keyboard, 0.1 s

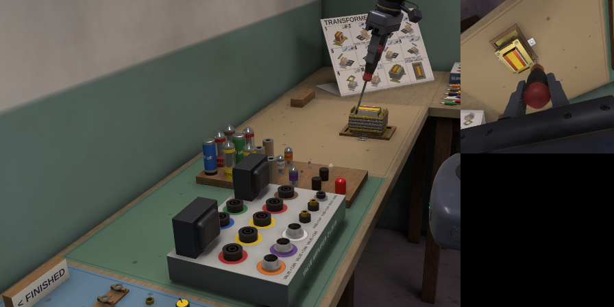R 365 291 1368, -23 96 12, -64 -6 -77, 33. Base. Camera 1329, -2 37 93, 100 7 0

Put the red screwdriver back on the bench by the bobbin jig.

> a11 f13 s7 i4 q3 j4 x3
